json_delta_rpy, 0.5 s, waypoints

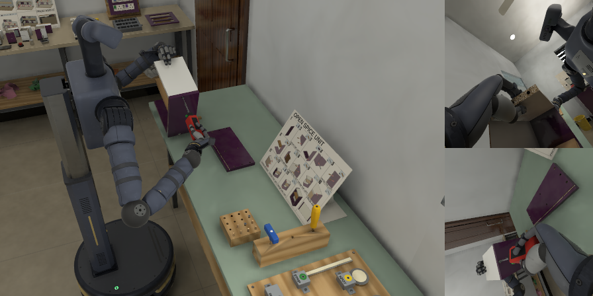R 404 -127 1095, 6 94 33, 72 19 -67, 14, tips -7 30 119, 20 40 116, 5 78 126, -10 86 121, -32 69 110. L 392 234 1208, -5 -92 -38, 2 38 -93, 9, tips 15 -32 124, 23 -56 124, 6 -55 123, -10 -43 56, -22 -42 51. Base. Camera -46 -1446 2086, 31 72 -63, 92 -39 1

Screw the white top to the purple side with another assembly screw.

{"right": {"position": {"x": -6.1, "y": 16.6, "z": 7.9}, "rotation": {"roll": 2.3, "pitch": 1.9, "yaw": 1.4}, "grip": 0.00, "thumb": {"thumb_x": 27.2, "thumb_y": 45.1, "thumb_z": -22.0}, "index": {"index_x": 0.0, "index_y": 0.2, "index_z": 0.1}, "middle": {"middle_x": -0.9, "middle_y": -27.7, "middle_z": -7.2}, "ring": {"ring_x": -2.2, "ring_y": -8.6, "ring_z": -0.1}, "little": {"little_x": 4.5, "little_y": -6.3, "little_z": -1.2}}, "left": {"position": {"x": -1.4, "y": -13.5, "z": -7.2}, "rotation": {"roll": 0.3, "pitch": 0.2, "yaw": -0.4}, "grip": 0.00, "thumb": {"thumb_x": 7.1, "thumb_y": -49.0, "thumb_z": -30.0}, "index": {"index_x": -4.3, "index_y": 24.1, "index_z": -12.5}, "middle": {"middle_x": -1.7, "middle_y": 21.8, "middle_z": -12.6}, "ring": {"ring_x": -0.2, "ring_y": -0.3, "ring_z": -0.1}, "little": {"little_x": 0.4, "little_y": 0.0, "little_z": -0.1}}}
